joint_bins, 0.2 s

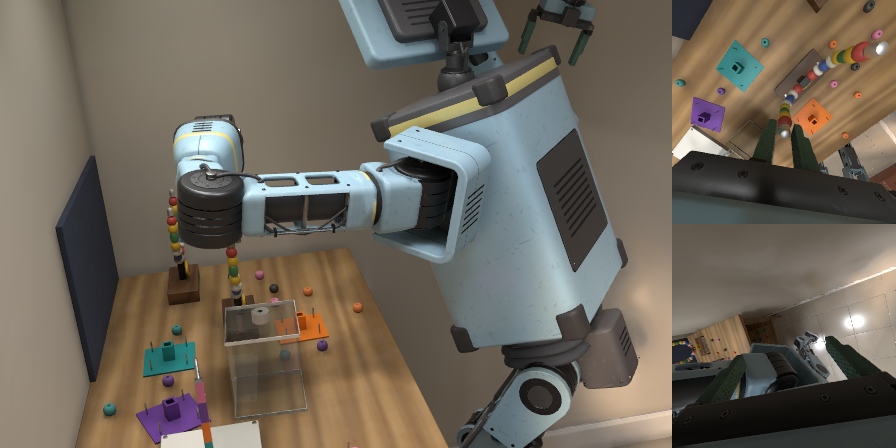R joints 162 -2 26 125 23 110 79, 31 -380 483, 35 0 -94, -77 -57 -28, 110. L joints 122 57 -90 114 -82 95 -140, 445 273 227, 0 0 -100, -29 -96 0, 22. Torso joints 449. Base. Camera -442 1252 765, 51 -78 -37, -85 -52 -6

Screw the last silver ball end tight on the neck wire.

127 128 128 129 128 127 128 255 132 128 121 128 129 124 211 50 129 128 128 128
